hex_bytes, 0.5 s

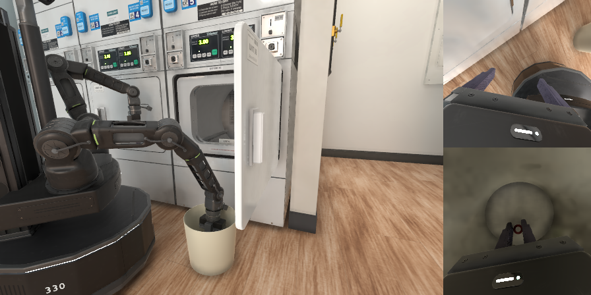R -61 642 793, -8 99 -9, 89 3 -45, 23. L -484 199 1154, 0 100 0, 38 0 -93, 110. Camera 685, 0 22 98, 100 2 0

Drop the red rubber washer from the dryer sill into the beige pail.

80C80486880B7F4801950800800800800800800000
